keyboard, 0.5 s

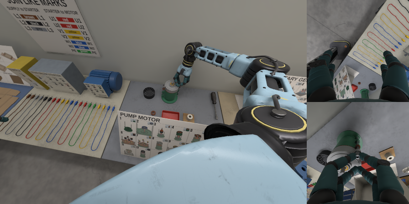R 173 524 479, -15 97 -19, 77 0 -64, 3, tips 18 -10 130, 19 9 131, -19 4 130, -19 -5 130. L -495 330 75, 0 100 0, -44 0 90, 112, tips 19 66 131, 19 -66 131, -19 -66 131, -19 66 131. Base. Head -26 57. Camera 684, 0 84 54, 100 0 0

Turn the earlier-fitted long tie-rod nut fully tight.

R> a5 f1 w12 e43 x3 thumb 1 -3 3 index 0 3 5 middle 0 3 5 ring 0 -2 5
